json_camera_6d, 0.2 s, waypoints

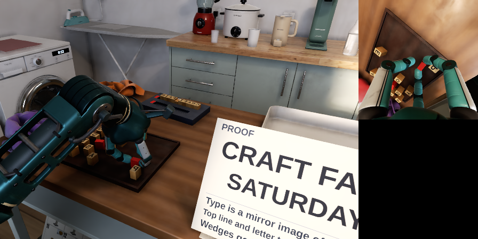R -100 86 609, 9 70 71, -33 69 -65, 23, tips 0 -17 152, 19 11 153, -18 10 153. Base. Camera 406, 2 -88 -47
{"arm": {"position": [-0.100, 0.086, 0.609], "rotation": [0.941, 0.173, -0.291, -0.327, 0.690, -0.646], "gripper": 0.023, "thumb": [0.000, -0.017, 0.152], "index": [0.019, 0.011, 0.153], "middle": [-0.018, 0.010, 0.153]}, "base": [0.000, 0.000, 0.000]}

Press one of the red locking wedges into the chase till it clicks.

{"arm": {"position": [-0.100, 0.085, 0.609], "rotation": [0.941, 0.173, -0.291, -0.327, 0.690, -0.646], "gripper": 0.006, "thumb": [0.000, -0.015, 0.150], "index": [0.012, 0.007, 0.150], "middle": [-0.011, 0.006, 0.150]}, "base": [0.000, 0.000, 0.000]}
